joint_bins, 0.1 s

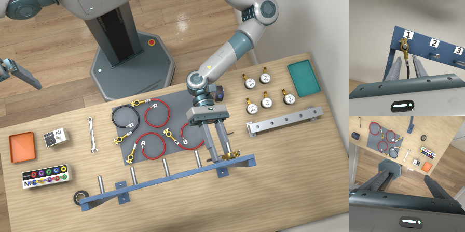R joints -3 129 33 117 -43 93 -139, 382 -358 1383, 0 0 -100, 0 -100 0, 128. L joints 66 31 -84 109 -32 -62 -60, 779 48 1197, 95 -25 17, -30 -86 42, 39. Torso joints 803. Base. Camera 738 -94 2051, -16 9 -98, 50 86 0

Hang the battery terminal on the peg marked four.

128 128 128 128 128 128 128 255 128 128 128 128 128 128 128 1 128 128 128 128
